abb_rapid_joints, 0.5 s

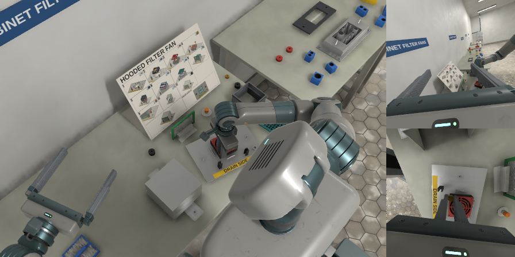R joints 15 48 -40 126 -133 100 -15, 397 -289 52, 0 0 -100, 93 -37 0, 17. L joints 14 45 3 137 -79 53 -28, 478 154 478, 37 -93 -7, -93 -36 -9, 128. Torso joints 924. Camera 16 247 1273, 37 -37 -85, -72 -70 -1
T_ROB_R: MoveAbsJ [15.5,48.0,-40.0,126.4,-132.9,100.1,-15.1], vmax, fine, tool0;
T_ROB_R: g_MoveTo 17.0;
T_ROB_L: MoveAbsJ [14.3,44.9,2.6,137.1,-79.4,52.8,-28.1], vmax, fine, tool0;
T_ROB_L: g_MoveTo 128.0;
Set_torso [923.8];

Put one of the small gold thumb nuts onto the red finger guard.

T_ROB_R: MoveAbsJ [14.5,47.0,-38.3,126.1,-133.2,101.2,7.1], vmax, fine, tool0;
T_ROB_R: g_MoveTo 27.0;
T_ROB_L: MoveAbsJ [14.4,44.8,2.5,137.0,-79.5,52.9,-28.2], vmax, fine, tool0;
